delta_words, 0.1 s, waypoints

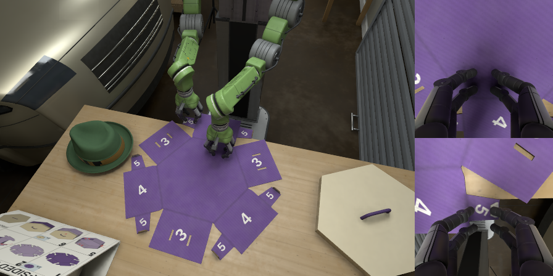R -125 849 677, 2 100 -1, -96 2 28, 27, tips 19 -24 148, 18 19 145, -18 20 147, -18 -20 147. L -3 848 498, -3 100 -9, -96 0 29, 24, tips 18 20 147, 18 -20 147, -18 -19 146, -18 20 146. Base. Camera 868, -5 83 55, 100 6 0

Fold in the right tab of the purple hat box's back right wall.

R down 2 tipright 3 close 7t500504499i500496500m500500500r500499501 L right 1 down 7 away 1 tipaway 1 close 1t500500500i500500500m500494502r500503502 B500500500
